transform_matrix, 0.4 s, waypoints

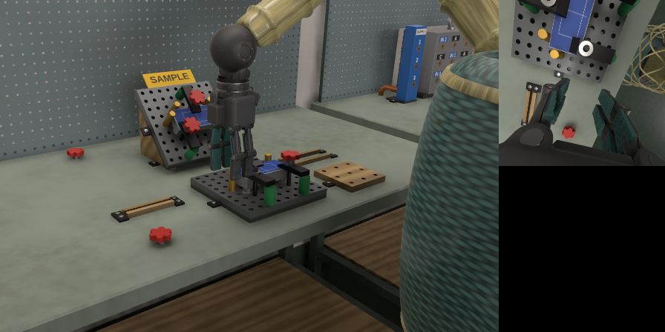R 506 210 117, -1 0 -100, -100 0 1, 53. Base. Camera -259 804 489, 71 -60 -36, -63 -77 3
matrix: -0.002 -1.000 -0.006 0.506 -1.000 0.002 0.000 0.210 0.000 0.006 -1.000 0.117; gripper: 0.053
base: 0.000 0.000 0.000

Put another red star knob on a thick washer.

matrix: 0.374 -0.928 -0.001 0.495 -0.927 -0.374 0.015 0.360 -0.014 -0.005 -1.000 0.079
